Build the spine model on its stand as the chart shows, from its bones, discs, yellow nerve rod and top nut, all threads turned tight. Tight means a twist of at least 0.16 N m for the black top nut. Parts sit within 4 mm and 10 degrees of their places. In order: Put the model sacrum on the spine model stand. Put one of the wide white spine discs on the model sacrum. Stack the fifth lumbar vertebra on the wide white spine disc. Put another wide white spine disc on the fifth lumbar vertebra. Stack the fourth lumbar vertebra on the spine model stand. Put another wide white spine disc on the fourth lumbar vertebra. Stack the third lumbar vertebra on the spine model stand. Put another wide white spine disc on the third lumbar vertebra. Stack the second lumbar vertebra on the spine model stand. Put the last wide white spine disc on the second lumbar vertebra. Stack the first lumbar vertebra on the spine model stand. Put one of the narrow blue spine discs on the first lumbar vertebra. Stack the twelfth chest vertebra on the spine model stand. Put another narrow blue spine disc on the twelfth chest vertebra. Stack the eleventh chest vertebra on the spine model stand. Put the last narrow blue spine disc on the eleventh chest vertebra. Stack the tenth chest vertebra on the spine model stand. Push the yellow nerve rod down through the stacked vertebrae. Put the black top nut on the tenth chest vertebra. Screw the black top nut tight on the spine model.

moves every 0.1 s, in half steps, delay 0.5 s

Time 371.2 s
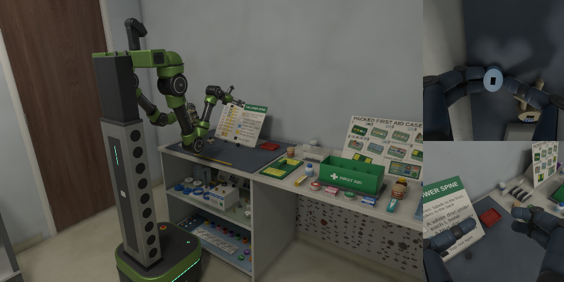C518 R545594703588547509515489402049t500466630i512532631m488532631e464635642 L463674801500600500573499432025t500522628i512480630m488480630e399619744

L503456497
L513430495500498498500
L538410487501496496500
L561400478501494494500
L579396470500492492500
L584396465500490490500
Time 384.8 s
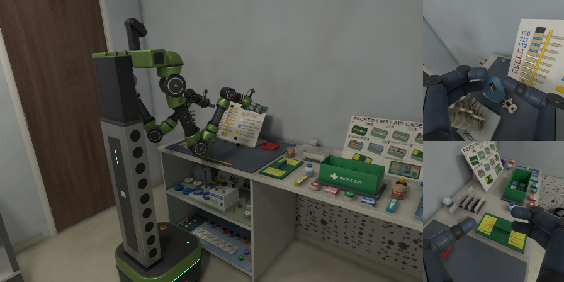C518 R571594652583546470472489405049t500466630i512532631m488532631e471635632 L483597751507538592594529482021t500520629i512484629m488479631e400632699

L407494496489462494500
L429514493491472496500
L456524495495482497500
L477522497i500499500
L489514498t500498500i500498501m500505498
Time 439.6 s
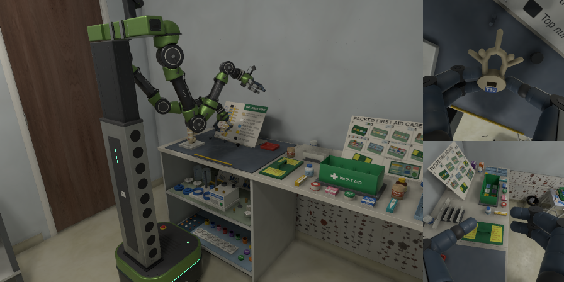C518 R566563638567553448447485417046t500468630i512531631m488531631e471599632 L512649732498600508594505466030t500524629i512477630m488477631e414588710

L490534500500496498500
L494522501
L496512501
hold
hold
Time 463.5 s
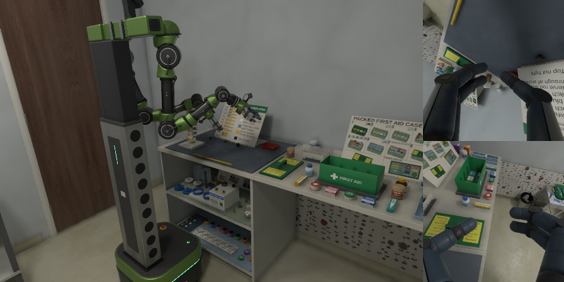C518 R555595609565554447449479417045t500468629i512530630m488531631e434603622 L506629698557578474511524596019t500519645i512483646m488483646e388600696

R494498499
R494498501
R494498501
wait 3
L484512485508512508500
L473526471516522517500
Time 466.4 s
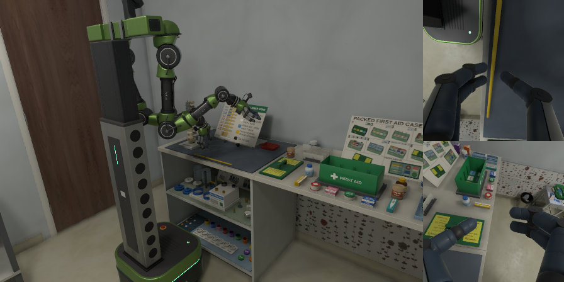C518 R555595609565554447449479417045t500468629i512530630m488531631e434603622 L481654682499600500567500574019t500519645i512483646m488483646e386600691

L498556500
L498546500
L498534500
L498522500
L498512498500500498500
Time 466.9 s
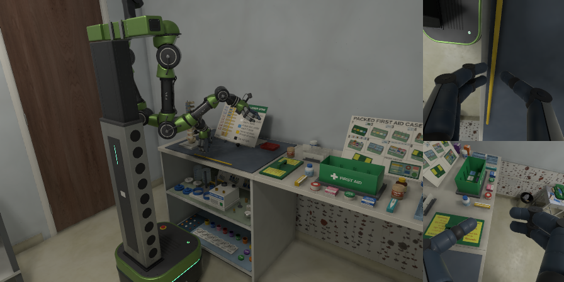C518 R555595609565554447449479417045t500468629i512530630m488531631e434603622 L481661682499600500567500574019t500519645i512483646m488483646e386600691

hold
L496502499
hold
hold
Lt500495500i500504500m500505500
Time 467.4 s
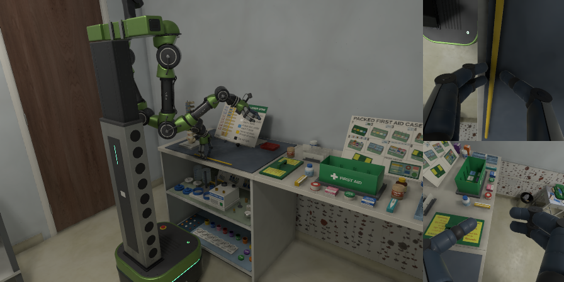C518 R555595609565554447449479417045t500468629i512530630m488531631e434603622 L481669682499600500567500574019t500519645i512483646m488483646e387600691

hold
Lt500495500i500505500
Lt500494500i500505500m500505500
Lt500494499i500505500m500505500
Lt500493499i500505500m500505500
Lt500493499i500505500m500499500
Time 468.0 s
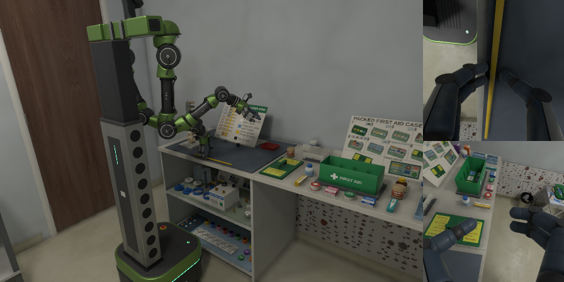C518 R555595609565554447449479417045t500468629i512530630m488531631e434603622 L481670682500600500567500574016t500518646i512484646m488485647e387600691

Lt500497500i500505500
Lt500498499i500502499m500503499
Lt500495497i500504497m500506498
Lt500494497
Li500504498m500504499
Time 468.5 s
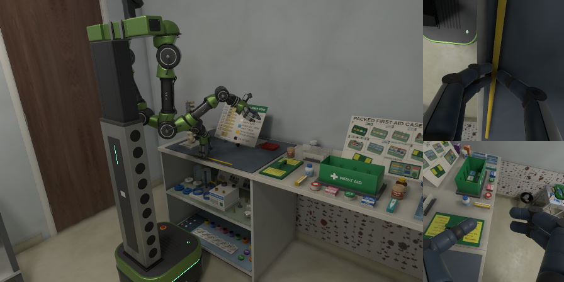C518 R555595609565554447449479417045t500468629i512530630m488531631e434603622 L481670682500600500567500574005t500513646i512490647m488491647e387600691

hold
hold
L496500501500492500500
L496500501500484500500
L494500501500472500500
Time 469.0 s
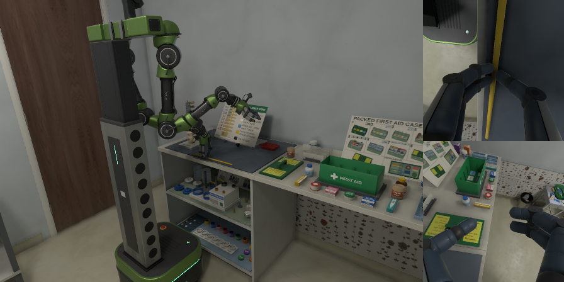C518 R555595609565554447449479417045t500468629i512530630m488531631e434603622 L481670682500600500567500574002t500511645i512492646m488492646e387600691

L494500501500464500500
L492500502500460500500
L492500502500456500500i500502500m500506498
L493502504500456502500
L493502504500454502500
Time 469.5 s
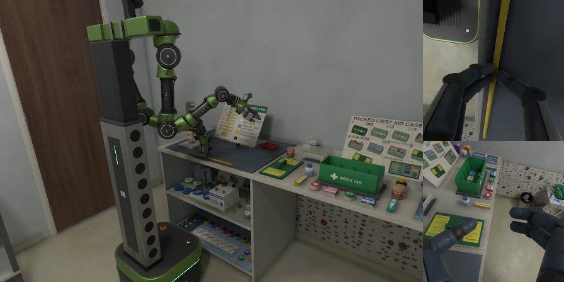C518 R555595609565554447449479417045t500468629i512530630m488531631e434603622 L481670682500600500563500578002t500511645i512492646m488491647e388600690

L493502504502454502500
L491504504502454502500
L489504505500454502500t500496499i500501499
L489504507500456502500
L489506507500462502500
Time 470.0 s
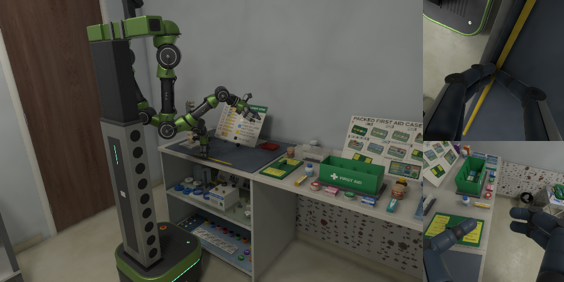C518 R555595609565554447449479417045t500468629i512530630m488531631e434603622 L481670682500600500538500592002t500511645i512495646m488489648e391599689

L489506507500470502500
L491506504500480502500
hold
Lm500514495
hold
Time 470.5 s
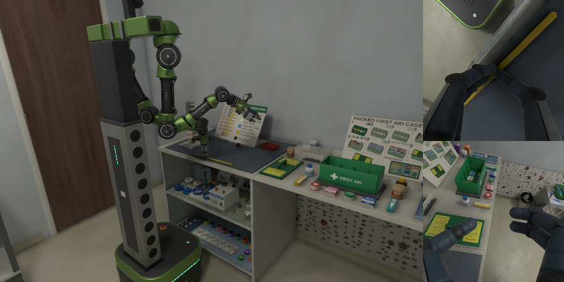C518 R555595609565554447449479417045t500468629i512530630m488531631e434602622 L480669682500600500508500600004t500511645i512496645m488486648e396597688

hold
L498498500500500500500
hold
hold
Lm500514495
Lm500511496
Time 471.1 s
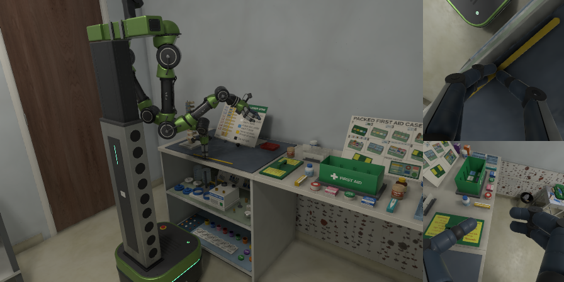C518 R555595609565554447449479417045t500468629i512530630m488531631e434603622 L480669682500600500498500600005t500512646i512496645m488485648e398596687

Lt500497499m500505498
Lt500501500m500498500
Lt500502500i500498500m500497500
Lt500504500i500496500m500495500
Lt500505500i500495500m500494500
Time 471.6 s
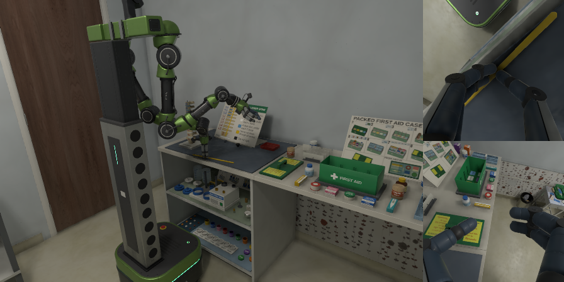C518 R555595609565554447449479417045t500468629i512530630m488531631e434603622 L480669683500600500499500600004t500512646i512496645m488487648e398596687

Lt500507500i500491501m500495500
Li500491502
Lt500502500i500492502m500500499
Lt500499500
hold
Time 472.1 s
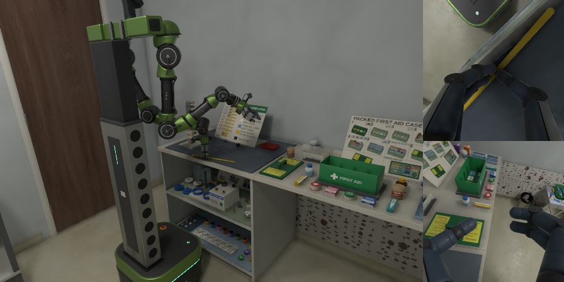C518 R555595609565554447449479417045t500468629i512530630m488531631e434603622 L480669683500600500498500600007t500514646i512494645m488486648e398596687

hold
Li500499500
L496498501500498500500
L492494502
L492472502500496500500
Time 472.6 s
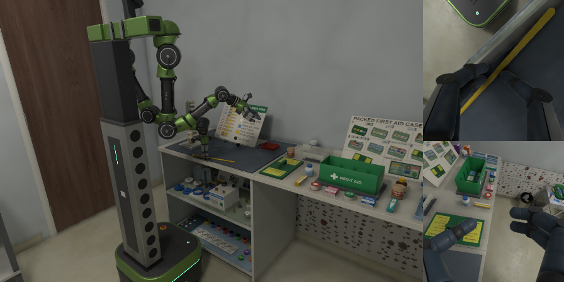C518 R555595609565554447449479417045t500468629i512530630m488531631e434603622 L480669682500600500498500600020t500520646i512484646m488482647e398596687

L494444501
L496426501
L498424500
L498442500
hold
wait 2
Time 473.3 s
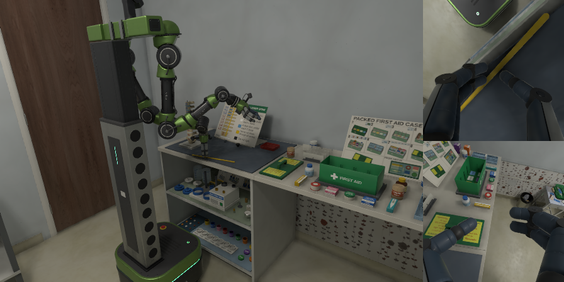C518 R555595609565554447449479417045t500468629i512530630m488531631e434603622 L479665683500600500497500600019t500519646i512483647m488482647e397597688

hold
L496498499
L496498499500504500500
L498496500500512500500
L498494502500524500500
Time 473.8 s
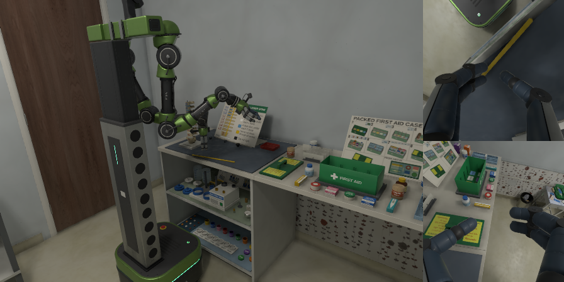C518 R555595609565554447449479417045t500468629i512530630m488531631e434603622 L479655683500600500496500600019t500519646i512483647m488482647e396597688

L498490502500534500500
L498488502500542500500
L498490502500546500500
L498492502500548500500
L498492502500548500500
L498486502500550498500
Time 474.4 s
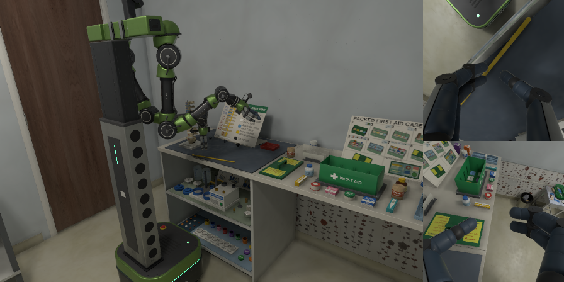C518 R555595609565554447449479417045t500468629i512530630m488531631e434603622 L479654683500600500502500600019t500519646i512483647m488482647e395597688

L497480503500550498500
L497484503502546498500
L497508503502536498500
L494530501500526500500
L496528501500514500500
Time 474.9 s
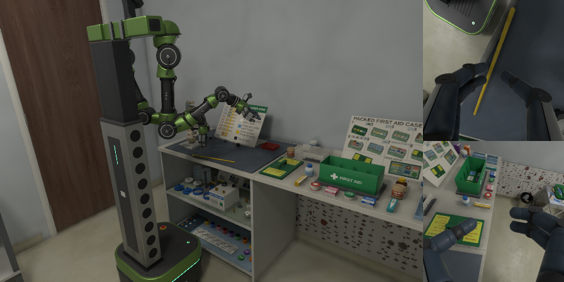C518 R555595609565554447449479417045t500468629i512530630m488531631e434603622 L479653683499600500531500595019t500519646i512483647m488482647e391599690

L496516501
hold
hold
hold
L500510498500494498500
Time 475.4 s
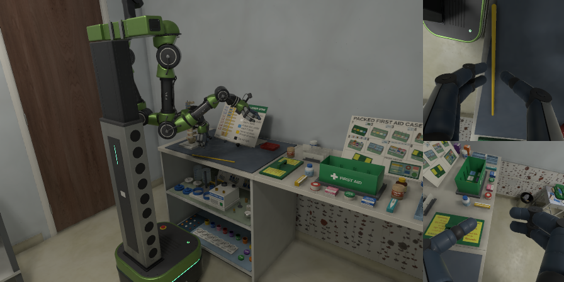C518 R555595609565554447449479417045t500468629i512530630m488531631e434603622 L479652684500600500560500580019t500519646i512483647m488482647e385601691

L503522497500486498500
L505540497500480500500
L503552497500480500500
L502554498500484500500
L500548498
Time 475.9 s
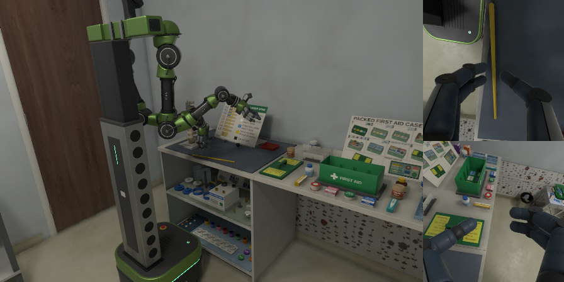C518 R555595609565554447449479417045t500468629i512530630m488531631e434603622 L479655684500600500563500578019t500519646i512483647m488482647e385601691

L498540498
L498532498
L498522500
L498516500
hold
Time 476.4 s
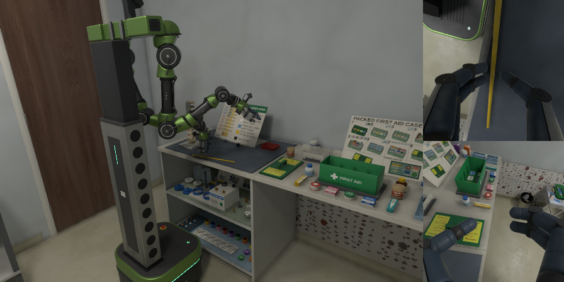C518 R555595609565555447449479417045t500468629i512530630m488531631e434603622 L481664683500600500553500585019t500519646i512483647m488482647e388600690

hold
hold
Lt500496500i500504500m500504500
Lt500495500i500505500m500505500
Lt500495500i500505500m500505500
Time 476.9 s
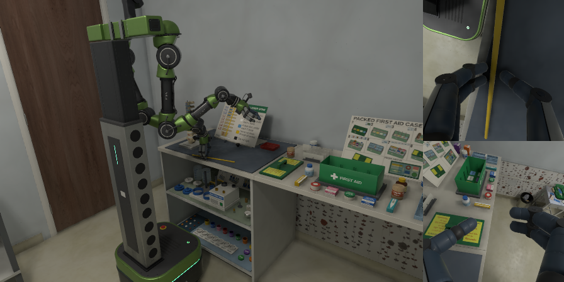C518 R555595609565554447449479417045t500468629i512530630m488531631e434603622 L481670683500600500552500586019t500519646i512483647m488482647e389600690

Lt500494500i500505500m500505500
Lt500494500i500505500m500505500
Lt500493499i500505500m500505500
Lt500493499i500501500m500505500
Lt500495499i500499500m500506500
Li500503499m500502499
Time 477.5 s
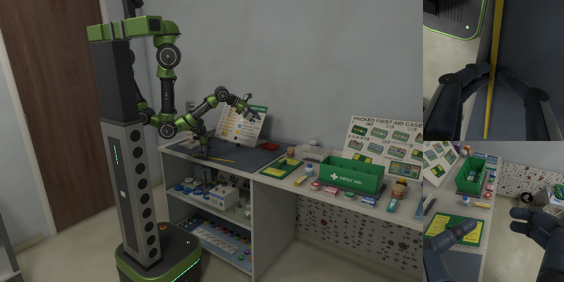C518 R555595609565554447449479417045t500468629i512530630m488531631e434603622 L481670684500600501552499586012t500516646i512487647m488487647e389600690

Lt500494497i500506498m500505497
Lt500494497
Lt500493497m500506498
hold
hold
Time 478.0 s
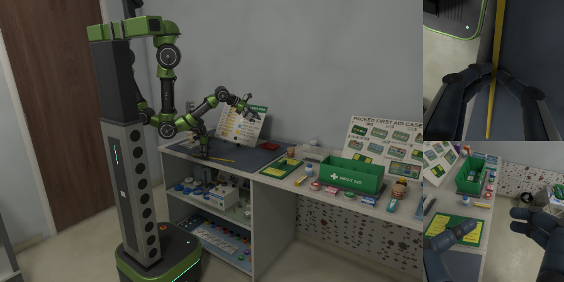C518 R555595609565554447449479417045t500468629i512530630m488531631e434603622 L481670684500600500552500586003t500511646i512490647m488491648e389600690

L496502499500492500500
L496502499500484500500
L496502499500474500500
L496502501500466500500
L496502501500460500500
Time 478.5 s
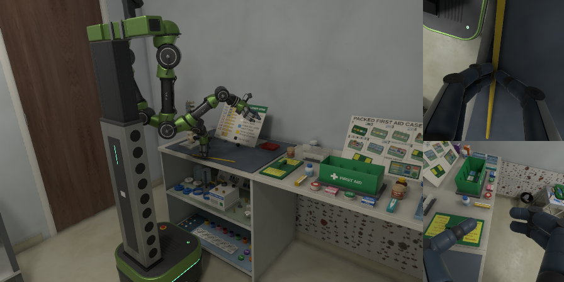C518 R555595609565554447449479417045t500468629i512530630m488531631e434603622 L481670683500600500552500586001t500510645i512491647m488492647e389600690

L496502501500456500500
L496502501500454500500
L496502501500454502500i500501500m500508497
L496502501500454502500t500495498i500502499
L496504501500454502500
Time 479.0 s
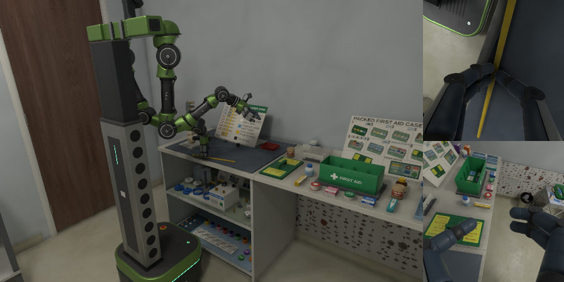C518 R555595609565554447449479417045t500468629i512530630m488531631e434603622 L481670683500600500538500592001t500510645i512493646m488490647e391599689

L496504501500454500500
L496504501500456500500
L497504503500462500500
L498506502500468502500
L497506503500478502500
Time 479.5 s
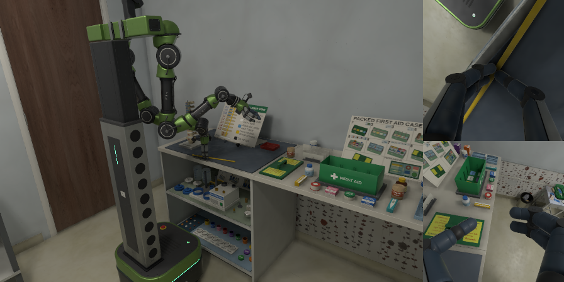C518 R555595609565554447449479417045t500468629i512530630m488531631e434603622 L481669683500600500511500599002t500510645i512495645m488487648e397597688

Lm500513495
hold
hold
hold
L498498500500500500500
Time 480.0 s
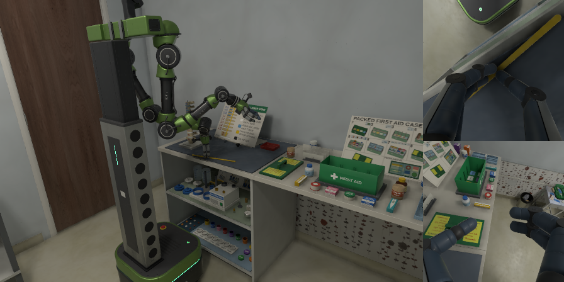C518 R554595609565554447449479417045t500468629i512530630m488531631e434603622 L481669683500600500482500598005t500512646i512496645m488485649e402595687

hold
Li500501500m500514495
Lm500514495
L498498500500500500500
hold
Lt500492497m500507497
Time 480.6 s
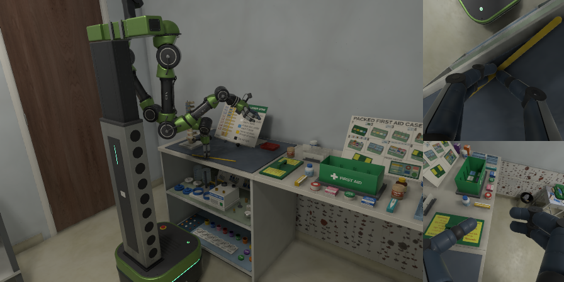C518 R555595609565554447449479417045t500468629i512530630m488531631e434603622 L481669683500600500480500598005t500513646i512496645m488485648e402595687

hold
hold
Lt500496498i500499500m500503498
Lt500502500i500494501m500498500
Lt500508501i500488502m500492500
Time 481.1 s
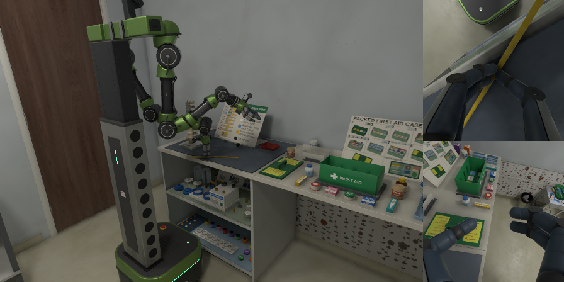C518 R555595609565554447449479417045t500468629i512530630m488531631e434603622 L481669683500600500481500598000t500510645i512497645m488492647e402595687

L498500498t500511501i500487501m500490500
Lt500511501i500490501
hold
Lt500502500
hold
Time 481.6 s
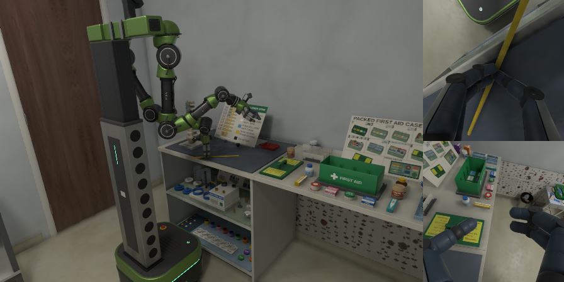C518 R555595609565554447449479417045t500468629i512530630m488531631e434603622 L481669683500600500481500598000t500508644i512496645m488492646e402595687

Lt500499500
Lt500499500
L496498501500498500500
L494496501500496500500
L494480501500494500500
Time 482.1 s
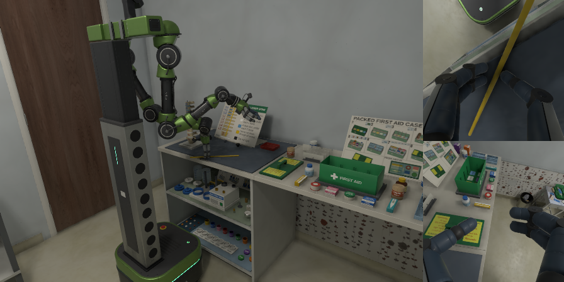C518 R555595609565554447449479417045t500468629i512530630m488531631e434603622 L481669683500600500481500598020t500520645i512483646m488482646e402595687

L496452499
L496430499
L496422499
L496436501
hold
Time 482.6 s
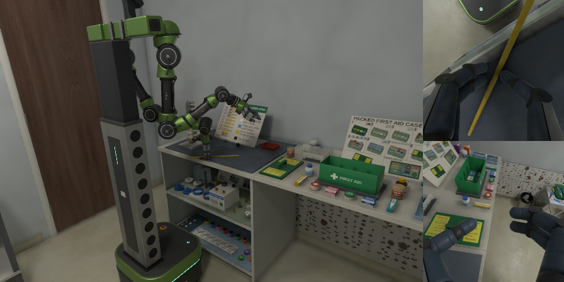C518 R555595609565554447449479417045t500468629i512530630m488531631e434603622 L481669683500600500480500598019t500519645i512483647m488482646e402595687

L498482500
hold
hold
hold
L498498500500510500500
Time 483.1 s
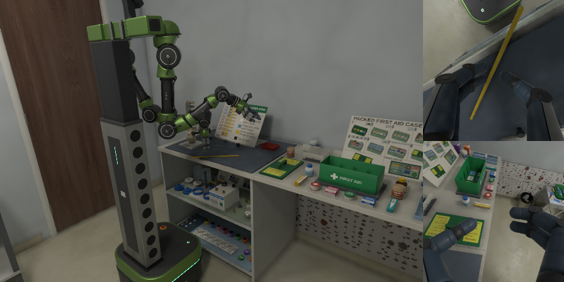C518 R555595609565554447449479417045t500468629i512530630m488531631e434603622 L480657683500600500478500598019t500519645i512483647m488482646e400595687

L498496500500522500500
L498492500500534500500
L498488502500542500500
L498490502500548500500
L497494503500550500500
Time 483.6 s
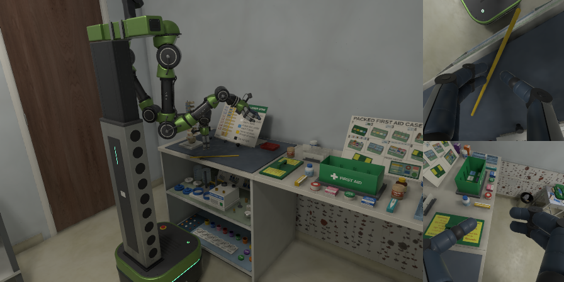C518 R555595609565554447449479417045t500468629i512530630m488531631e434603622 L481654683500600500478500598019t500519645i512483647m488482646e401595687

L498492502500550500500
L498488502500548498500
L498482502500548498500
L497482503500548498500
L497502503500540500500
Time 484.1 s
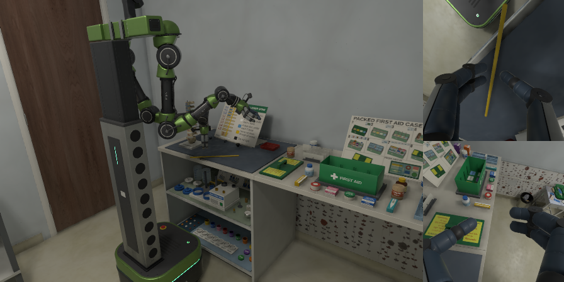C518 R555595609565554447449479417045t500468629i512530630m488531631e434603622 L481653684500600500501500600019t500519645i512483647m488482646e397597688

L496526501500530500500
L496530501500518500500
hold
L496506501
hold
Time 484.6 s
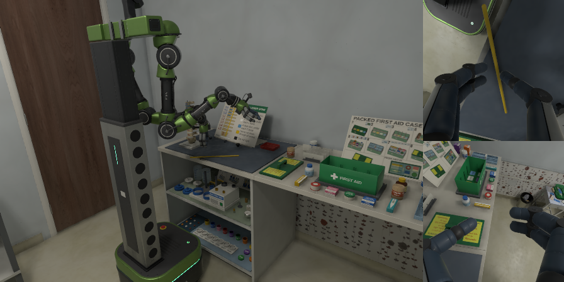C518 R555595609565554447449479417045t500468629i512530630m488531631e434603622 L481650684500600500539500592019t500519645i512483647m488482646e391599690

hold
hold
L484496502502492498500
L468494503501484496500
L448492503499474496500
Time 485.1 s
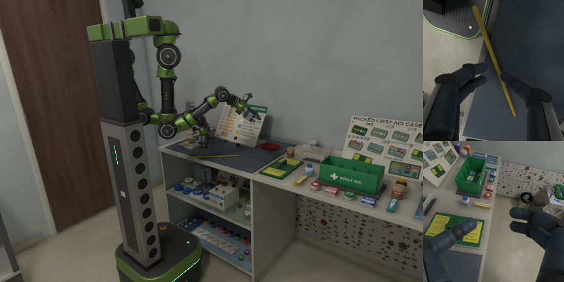C518 R555595609565554447449479417045t500468629i512530630m488531631e434603622 L481655684499600500549500587019t500519645i512483647m488482646e389600690

L433492505499466496500
L425492504499462496500
L421492505499460496500
L422486507499460496500
L426486506499462496500
L442504505499470496500
